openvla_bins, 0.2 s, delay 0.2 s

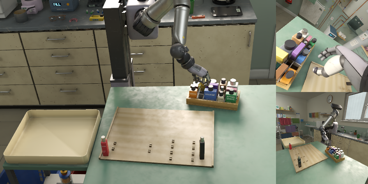R 294 -44 1684, 15 71 69, 89 21 -41, 31, tips 13 17 104, 20 61 105, 6 61 106, -8 34 55. Base. Camera 1102, -8 -82 -57

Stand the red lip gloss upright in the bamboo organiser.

92 144 110 127 147 143 99 128 128 128 128 128 128 128 128 128 128 128 128 128 128 128
